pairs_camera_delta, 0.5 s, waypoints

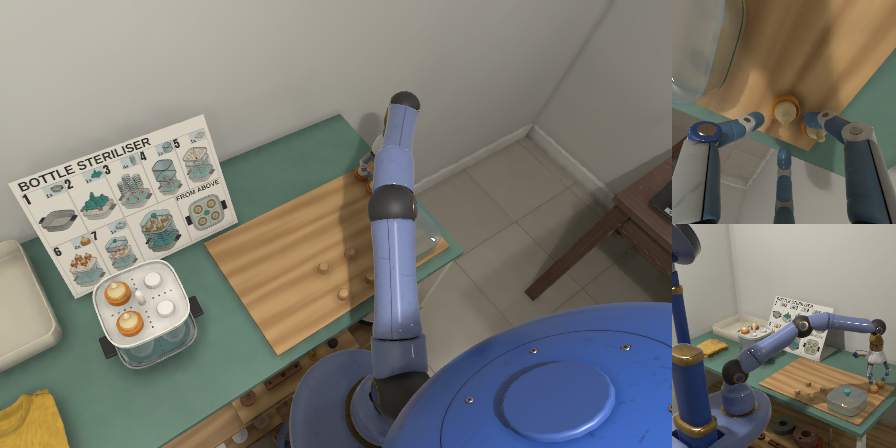R 124 -138 1362, -14 54 83, -56 -73 38, 51, tips 0 -34 146, 29 17 146, -29 17 146. Base. Camera 1111, 14 -55 -82

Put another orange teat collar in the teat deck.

position x=-12 y=+32 z=+44 rotation rx=-0.5 ry=+1.7 rz=+2.5 grip=+11 thumb thumb_x=+0 thumb_y=-5 thumb_z=+0 index index_x=+5 index_y=+3 index_z=+0 middle middle_x=-5 middle_y=+2 middle_z=+0 | base forward=+0 left=+0 turn_left=+0.0
